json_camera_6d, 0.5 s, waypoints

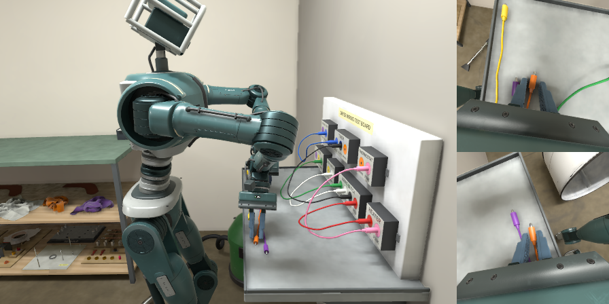R 82 241 880, -7 97 -24, -98 -3 18, 16. L 152 123 1240, 13 66 74, 98 0 -18, 24. Base. Camera 507, -4 -96 -29
{"right": {"position": [0.082, 0.241, 0.880], "rotation": [-0.166, -0.249, -0.954, -0.984, -0.025, 0.178], "gripper": 0.016}, "left": {"position": [0.152, 0.123, 1.240], "rotation": [0.124, -0.748, 0.652, 0.983, 0.003, -0.183], "gripper": 0.024}, "base": [0.000, 0.000, 0.000]}

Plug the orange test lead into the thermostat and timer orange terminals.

{"right": {"position": [0.082, 0.245, 0.884], "rotation": [-0.165, -0.248, -0.954, -0.984, -0.024, 0.177], "gripper": 0.000}, "left": {"position": [0.152, 0.136, 1.243], "rotation": [0.124, -0.748, 0.652, 0.983, 0.003, -0.184], "gripper": 0.000}, "base": [0.000, 0.000, 0.000]}
